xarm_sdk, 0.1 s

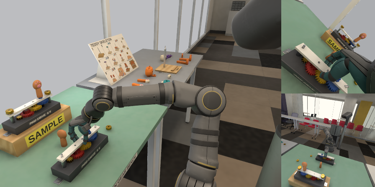R 474 -4 79, 2 3 -100, 100 -4 2, 27, tips 12 18 105, 19 58 105, 6 58 105. Base. Camera 39 429 548, 37 -82 -44, -91 -41 0
arm.set_servo_cartesian([473.8, -3.9, 79.2, 179.1, -1.6, 88.0])
arm.set_gripper_position(286)
arm.move_thumb(12.0, 18.2, 104.7)
arm.move_index(19.2, 57.7, 105.3)
arm.move_middle(5.7, 58.0, 105.1)
base.move(0.0, 0.0, 0.0)

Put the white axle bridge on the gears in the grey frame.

arm.set_servo_cartesian([473.9, -3.9, 96.5, 179.0, -1.6, 88.0])
arm.set_gripper_position(425)
arm.move_thumb(12.0, 12.3, 104.7)
arm.move_index(19.6, 64.2, 105.4)
arm.move_middle(5.7, 65.4, 105.1)
